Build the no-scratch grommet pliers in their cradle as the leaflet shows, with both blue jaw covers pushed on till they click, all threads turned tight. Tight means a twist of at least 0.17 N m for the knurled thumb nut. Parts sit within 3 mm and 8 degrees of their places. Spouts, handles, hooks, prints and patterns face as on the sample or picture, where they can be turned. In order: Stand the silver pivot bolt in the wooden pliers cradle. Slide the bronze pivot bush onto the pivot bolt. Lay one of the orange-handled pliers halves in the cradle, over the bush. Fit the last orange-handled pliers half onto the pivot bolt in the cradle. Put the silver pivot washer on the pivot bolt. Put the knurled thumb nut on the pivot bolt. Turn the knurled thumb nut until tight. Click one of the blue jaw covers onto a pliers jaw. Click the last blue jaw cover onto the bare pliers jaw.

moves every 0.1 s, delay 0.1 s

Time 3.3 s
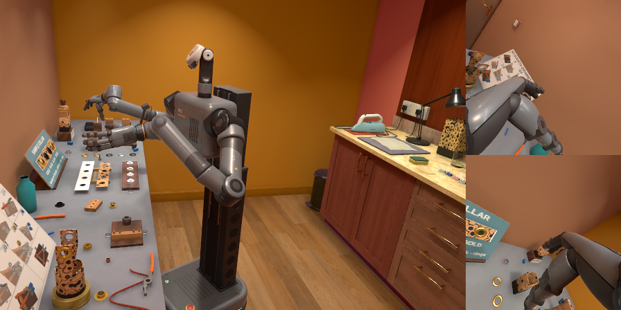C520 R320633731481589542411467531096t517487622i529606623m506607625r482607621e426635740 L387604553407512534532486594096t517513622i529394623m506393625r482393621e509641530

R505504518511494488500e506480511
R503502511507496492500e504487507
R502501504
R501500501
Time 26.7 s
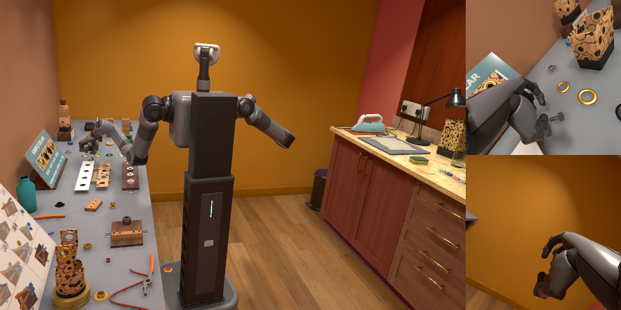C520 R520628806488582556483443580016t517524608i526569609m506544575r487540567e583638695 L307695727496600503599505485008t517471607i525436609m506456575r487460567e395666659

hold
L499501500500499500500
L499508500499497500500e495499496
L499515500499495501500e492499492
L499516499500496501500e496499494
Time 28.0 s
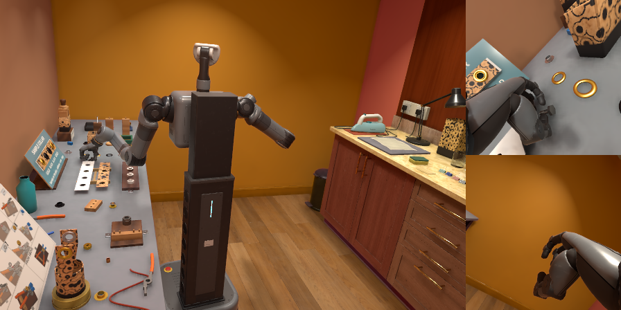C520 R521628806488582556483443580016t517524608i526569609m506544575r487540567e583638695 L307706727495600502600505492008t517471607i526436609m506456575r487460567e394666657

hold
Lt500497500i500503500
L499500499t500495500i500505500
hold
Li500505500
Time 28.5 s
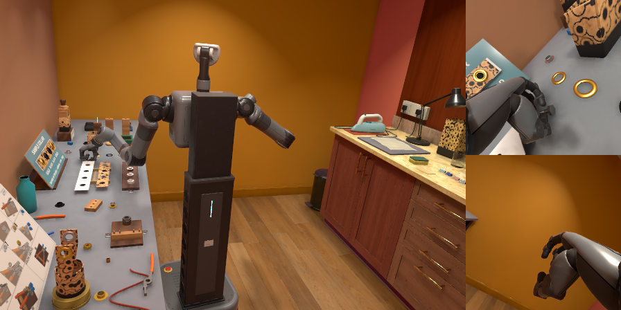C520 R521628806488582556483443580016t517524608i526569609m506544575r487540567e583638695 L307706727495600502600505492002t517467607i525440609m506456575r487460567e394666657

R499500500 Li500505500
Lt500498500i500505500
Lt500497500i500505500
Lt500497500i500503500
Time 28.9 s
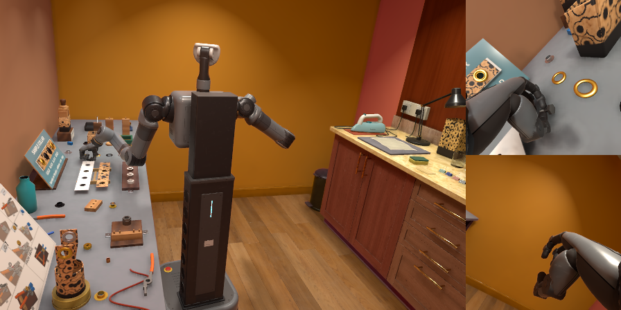C520 R520628806488582556483443580016t517524608i526569609m506544575r487540567e583638695 L307706727495600502600505492000t517465608i525446609m506456575r487460567e394666657

Lt500500499i500501499m500500499
Lt501498498i500503497m500500497r500500497
hold
Lt501496499i500504498m500500497r500500497
Lm500500497r500500497
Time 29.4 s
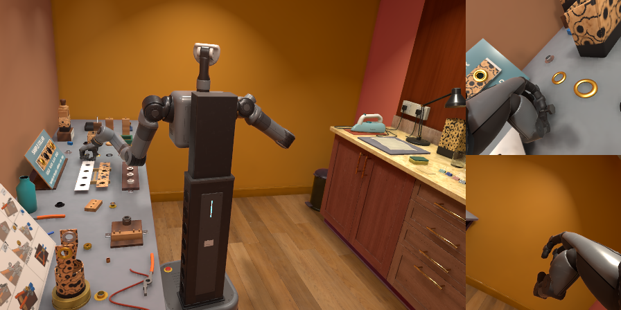C520 R520628806488582556483443580016t517524608i526569609m506544575r487540567e583638695 L307706727495600502600505492000t518465607i525446608m506456572r487460564e394666657

Lt500498500i500502500m500500497r500500497
Lm500500497
Lr500499498
Lr500499499
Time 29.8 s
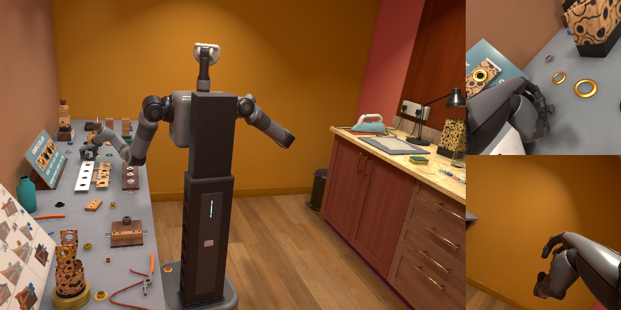C520 R520628806488582556483443580016t517524608i526569609m506544575r487540567e583638695 L307706727495600502600505492000t517465607i525446609m506456569r487460561e394666657

L500497500
L500493500
L500487500
L500481500
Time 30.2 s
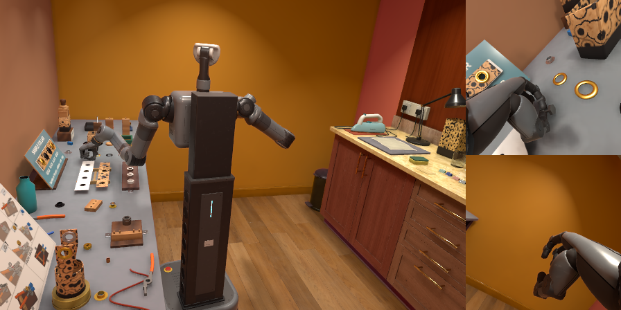C520 R520628806488582556483443580016t517524608i526569609m506544575r487540567e583638695 L307703727495600502600505492000t517465607i525446609m506456568r487459560e394666657

L500472501499500500500
L501462504498501501500
L503457511495503502500
R501500500 L505458521491506503500
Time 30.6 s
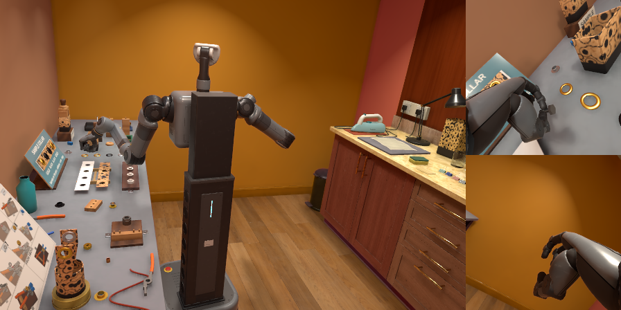C520 R520628806488582556483443580016t517524608i526569609m506544575r487540567e583638695 L307690728494600500599506491000t517465607i525446609m506456568r487459560e392665659

R501500500 L507466527488508505500
L509479529487510507500
L510489528487510508500
L511495526487510508500
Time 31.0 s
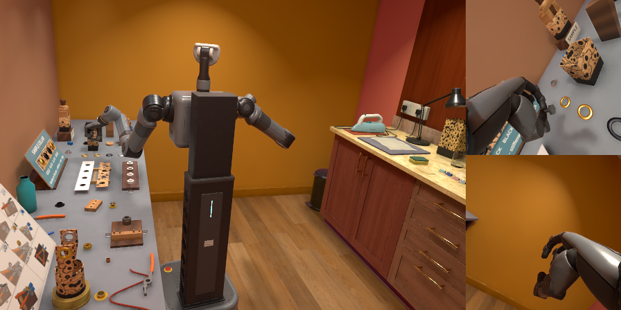C520 R521628806488582556483443580016t517524608i526569609m506544575r487540567e583638695 L310677741483597481596512475000t517465607i525446609m506456568r487459560e386658670

L512499524488510509500
L514501522489510510500
L517501520489509510500
L519501518489510510500
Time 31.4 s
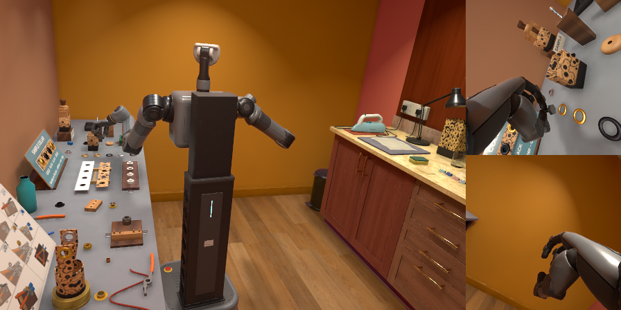C520 R520628806488582556483443580016t517524608i526569609m506544575r487540567e583638695 L315677750467588467589518458000t517465607i525446609m506456568r487459560e386656675

L521501514490510511500
L522501511491510511500
L524502508491510512500
L527502506492510512500
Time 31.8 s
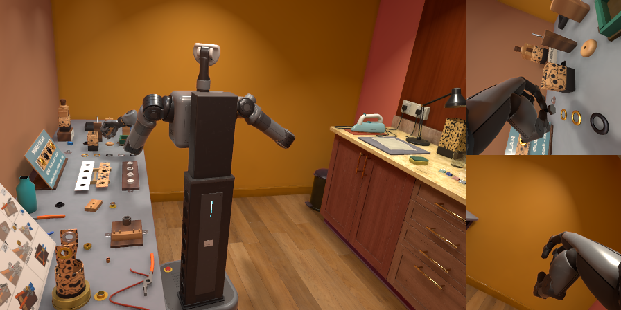C520 R521628806488582556483443580016t517524608i526569609m506544575r487540567e583638695 L323677755450577461580523444000t517465607i525446609m506456568r487459560e388656675

L529502502492509513500e502506489
L531501499493509514500
L533502496494510514500
L535502494494510513500
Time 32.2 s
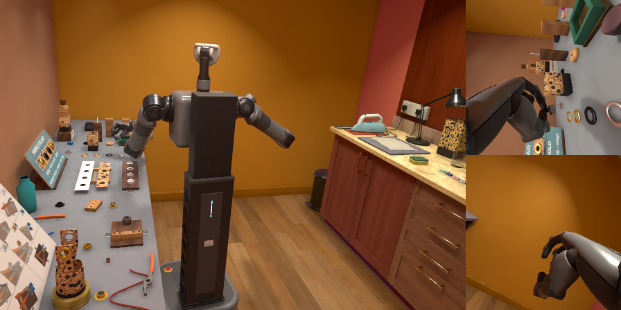C520 R520628806488582556483443580016t517524608i526569609m506544575r487540567e583638695 L337677757428558462563531428000t517465607i525446609m506456568r487459560e390660669

L536502491495509514500t501497499i500503499
L537502490496509514500i500504498
L538504488496509515500t501496499m500500499r500500499
L540508486497509515500m500500498
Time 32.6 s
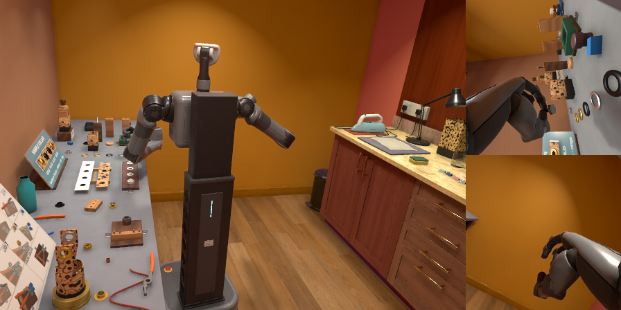C520 R521628806488582556483443580016t517524608i526569609m506544575r487540567e583638695 L351678754414541468547535419000t517464607i524447609m506456568r487459560e391663663

L536518487498509514500t501496498i500504498r500499498
L530531489498507511500m500499498
L520535492499504508500
L510529497500502504500
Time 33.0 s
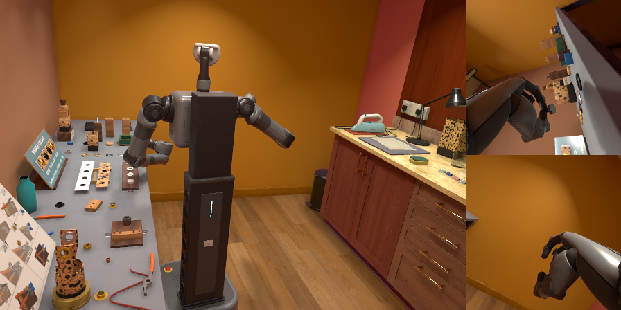C520 R521628806488582556483443580016t517524608i526569609m506544575r487540567e583638695 L366689749405521478529540413000t517464607i524447609m506455566r487458558e394666656

L503520500
L500511500
L500505500
L500502500
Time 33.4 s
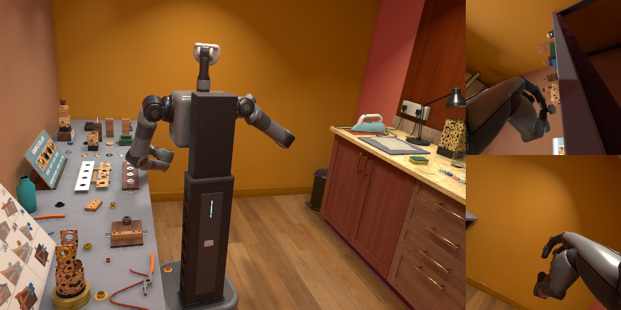C520 R521628806488582556483443580016t517524608i526569609m506544575r487540567e583638695 L367694749404520479528540413000t517464607i524447609m506455565r487458558e396666657

hold
L499500500
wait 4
L500502499
L500505499
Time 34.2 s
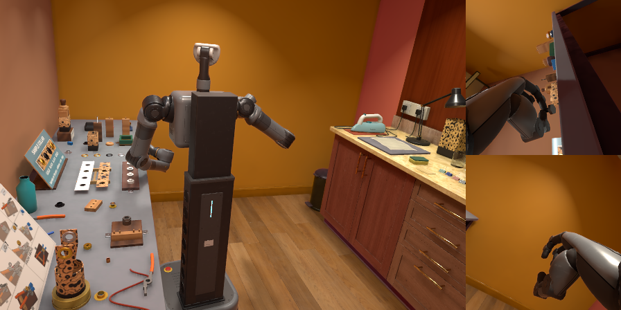C520 R521628806488582556483443580016t517524608i526569609m506544575r487540567e583638695 L367695749404520479528540413000t517464607i524447609m506455565r487458558e396666657

L500506499
L500505499500501500500
L500505499
L500505499
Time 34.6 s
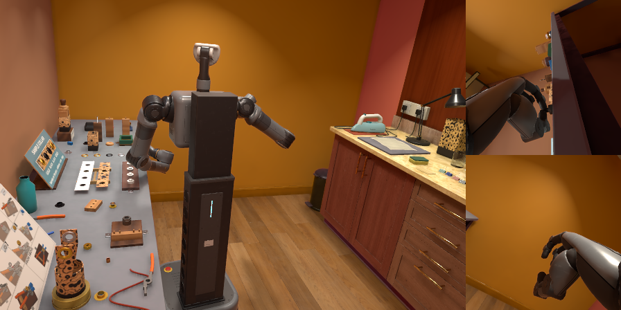C520 R521628806488582556483443580016t517524608i526569609m506544575r487540567e583638695 L367697749404520479527540412000t517464607i524447609m506455565r487458558e396666657

L500503500
hold
hold
hold
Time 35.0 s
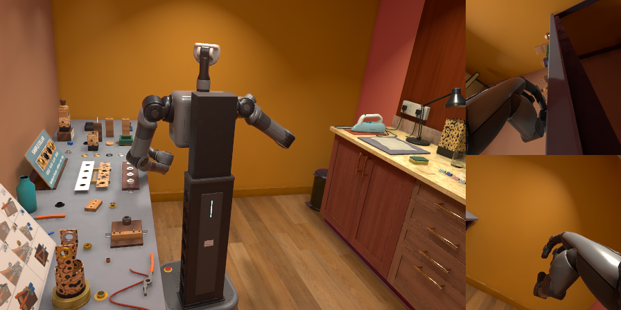C520 R521628806488582556483443580016t517524608i526569609m506544575r487540567e583638695 L367698749404520479527540412000t517464607i524447609m506455565r487458558e397667657

L500501499
L500502500
L500502500
hold
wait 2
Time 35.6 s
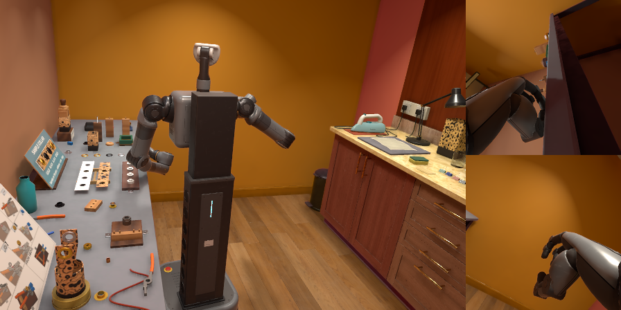C520 R521628806488582556483443580016t517524608i526569609m506544575r487540567e583638695 L367699749404520479527540412000t517464607i524447609m506455565r487458558e397667658

Lt500498499i500502499
Lt501500500i500501500
Lt500501500i500499500
Lt500502500i500498500
Lt500502500i500497500
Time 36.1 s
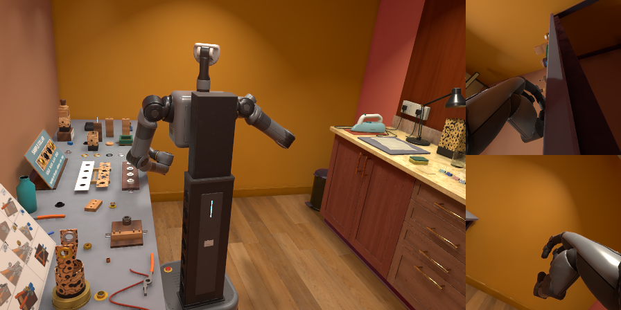C520 R521628806488582556483443580016t517524608i526569609m506544575r487540567e583638695 L367699749404520479527540412000t518465608i524447610m506455565r487458558e397667658

Lt500503500i500497500
Lt500508500i501490499m500501504r500501503
Lt500511501i501487499m500500505r500501505
Lt500508501m500500506r500501505
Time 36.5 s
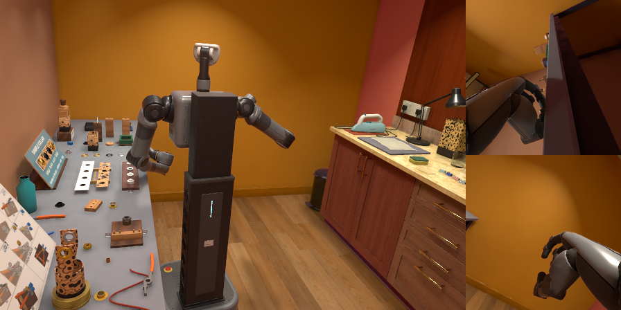C520 R521628806488582556483443580016t517524608i526569609m506544575r487540567e583638695 L367699749404520479527540412004t517469607i525442609m506455566r487458559e397667658

Lt500503500m500500505r500501505
Lm500501504
Lr500501503
Lm500500502
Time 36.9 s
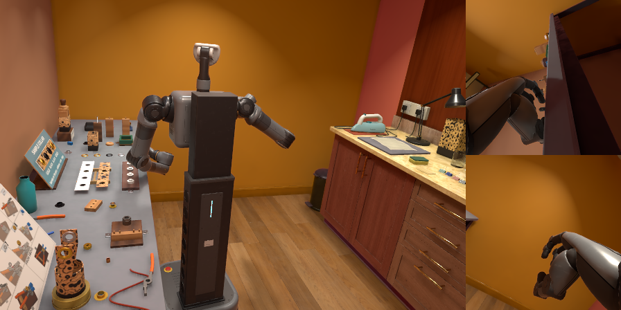C520 R521628806488582556483443580016t517524608i526569609m506544575r487540567e583638695 L367699749404520479527540412016t517476608i526431609m506456574r487460566e397667658

Lr500500501
L502499500
L507496501
L510493501
L511492502
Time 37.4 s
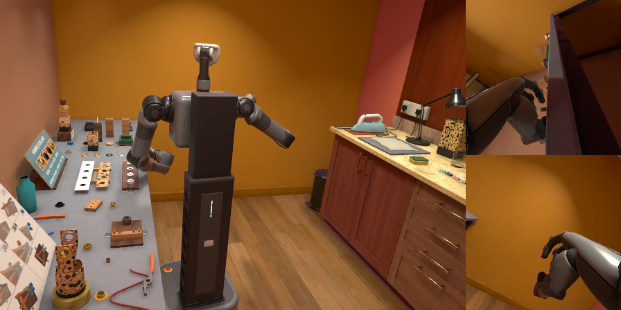C520 R520628806488582556483443580016t517524608i526569609m506544575r487540567e583638695 L369698749404520479527540412016t517476608i526431609m506456575r487460567e397667658

L508488501e498499502
L502481500
L495475499
L490473499
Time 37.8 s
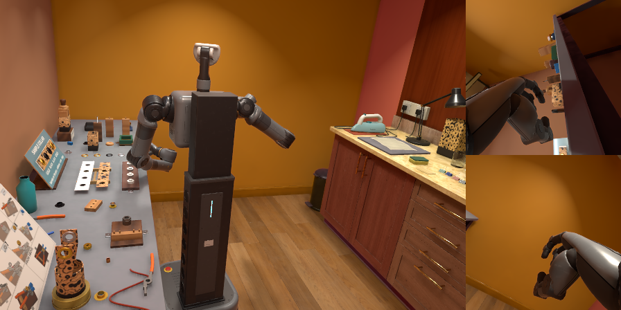C520 R521628806488582556483443580016t517524608i526569609m506544575r487540567e583638695 L371691750404521479527540412016t517476608i526431609m506456575r487460567e395666657

L490476499
L493484499
L497491499
L498494499
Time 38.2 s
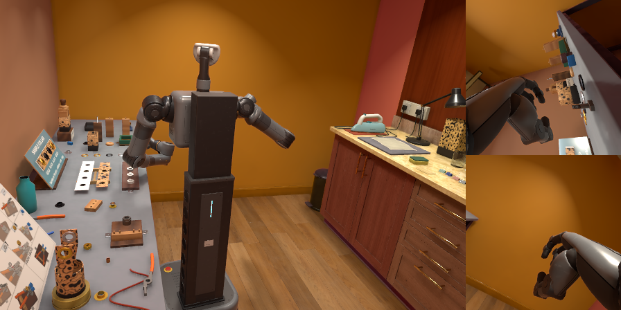C520 R521628806488582556483443580016t517524608i526569609m506544575r487540567e583638695 L368682749404521480527540412016t517476608i526431609m506456575r487460567e392665655

L498496499
hold
L499499500
hold
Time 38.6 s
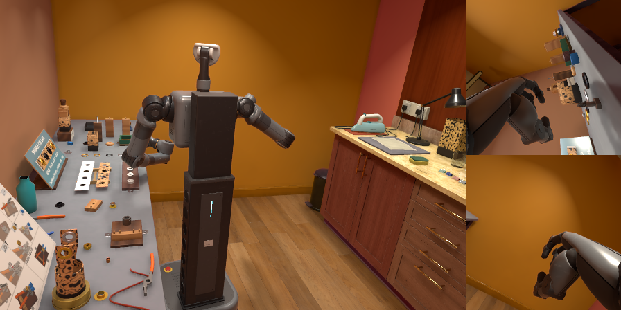C520 R521628806488582556483443580016t517524608i526569609m506544575r487540567e583638695 L367681749404520479527540412016t517476608i526431609m506456575r487460567e392665655

hold
hold
L500494500500500498500t500499500
L500488500500500496500t500495499i500504499m500500499r500500499
L500490499501502492500t500498500i500502500m500501500r500500499
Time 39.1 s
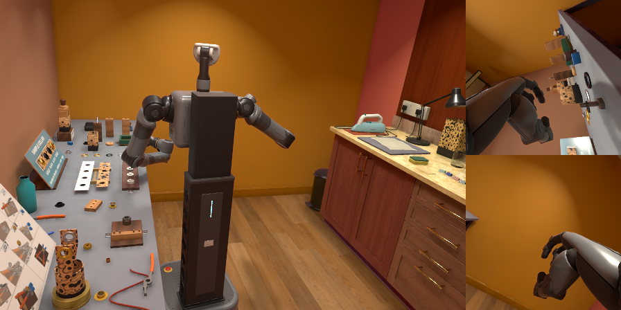C520 R521628806488582556483443580016t517524608i526569609m506544575r487540567e583638695 L367678749405523479529539412014t517475608i526432608m506456575r487460567e392665654

L500495499501503488500t500497499i500503499m500500499
L499497499501503484500t501491497i500508497m500500497r500500498
L498497499502503482500t500501500i500500501m500499500r500500501
L498497499503503482500t500497499i499504499m500500499r500500499
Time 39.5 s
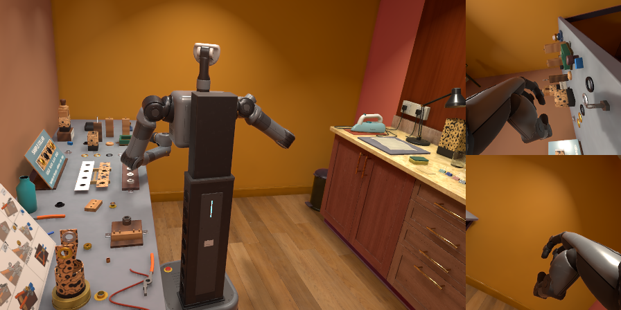C520 R521628806488582556483443580016t517524608i526569609m506544575r487540567e583638695 L367677749412545485533535412005t518468606i525438607m506456573r487460565e392666650

L498498499502503483500t499504502i500497502m500500502r500500502
L498498499502504483500i500498501r500500501e499501491
L498498499503504482500
R499499500 L498499499503503482500
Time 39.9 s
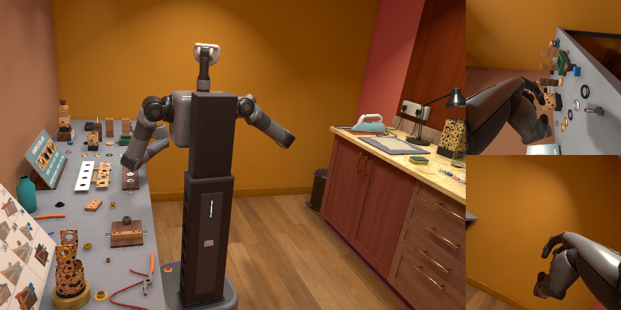C520 R521629806488582556483443580016t517524608i526569609m506544575r487540567e583638695 L367677749426567492537530412010t517472608i526435609m506456575r487460567e393667645

L498501498503503483500t500501500
L498511499503503484500
L498522499503503485500
L498526499502502491500
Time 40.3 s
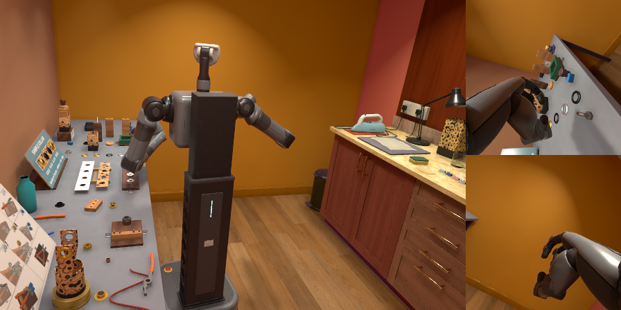C520 R520628806488582556483443580016t517524608i526569609m506544575r487540567e583638695 L367683748445583499539525412011t517473608i526435609m506456575r487460567e394667641

L499523499501501497500
R501500500 L501515500
L501508500
L500503501
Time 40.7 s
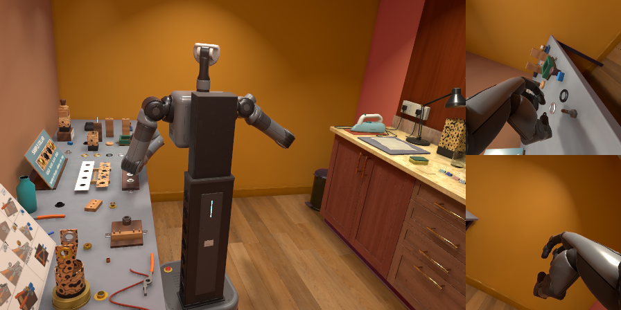C520 R521628806488582556483443580016t517524608i526569609m506544575r487540567e583638695 L367690748447585500539525412011t517473608i526435609m506456575r487460567e395668639

L500502500
hold
L500500500
R499500500 L499499500
hold
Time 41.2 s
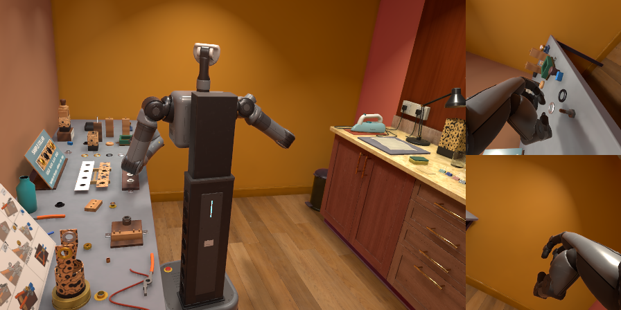C520 R521628806488582556483443580016t517524608i526569609m506544575r487540567e583638695 L367690748447585501539525412011t517473608i526435609m506456575r487460567e395668639

hold
hold
L502504501
L504509503
